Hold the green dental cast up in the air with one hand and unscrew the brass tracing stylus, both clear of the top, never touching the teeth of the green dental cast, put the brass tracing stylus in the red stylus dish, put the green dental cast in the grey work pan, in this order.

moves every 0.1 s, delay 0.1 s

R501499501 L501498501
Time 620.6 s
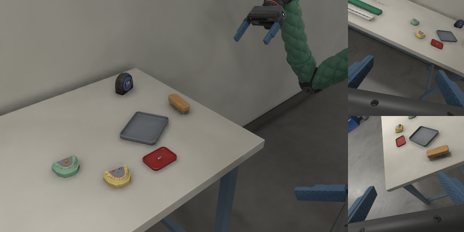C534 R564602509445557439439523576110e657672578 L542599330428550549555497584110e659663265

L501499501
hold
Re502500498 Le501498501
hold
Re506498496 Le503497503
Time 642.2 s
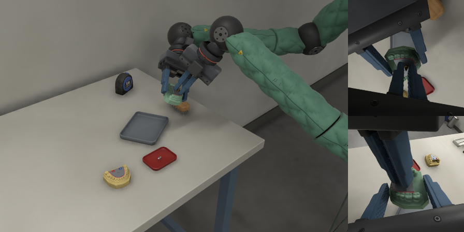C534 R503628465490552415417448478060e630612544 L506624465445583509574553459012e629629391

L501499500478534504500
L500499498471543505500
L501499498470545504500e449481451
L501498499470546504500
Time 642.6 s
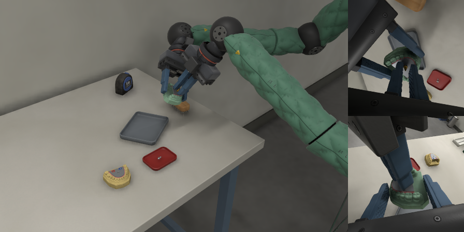C534 R503628464490552415417448478060e630612544 L506624466444583508540535416012e612624371

L501498500471545504500
L502498500470545504500e451468462
L502498499470545504500
L501499499470545504500
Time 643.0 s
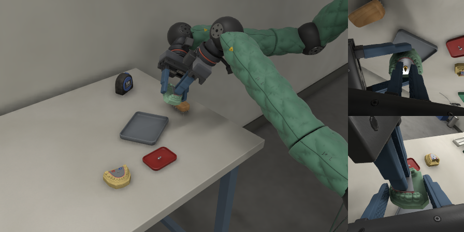C534 R503628464490552415417448478060e630611545 L506624466444583508476493403012e592612353

L501499499470546503500
L502499499470546503500
L502499499471544504500e459458481
L501498499471544504500
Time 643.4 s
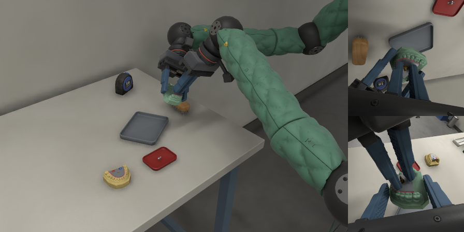C534 R503628464490552415417448478060e630612544 L506624466445583508426455449012e575596343

L501498498470545504500
L502498498470546504500
L501498499470545504500
L501498499470544504500
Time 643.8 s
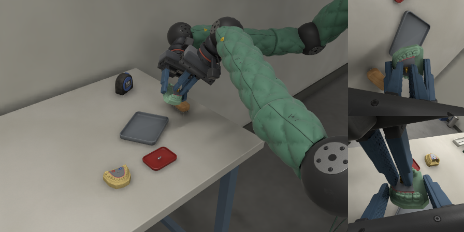C534 R503628464490552415417448478060e630612545 L506624466444583508422444528012e561577337

L501499499470544504500
L501498499471544504500
L501498499471544503500e475454505
L502498499470544504500
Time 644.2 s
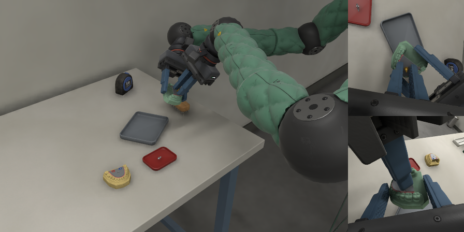C534 R503628464490552415417448478060e631612545 L506624466444583508473472592012e550558337

L501498499470544504500
L502498499471544504500
L501498499473542504500
L501498499482527502500
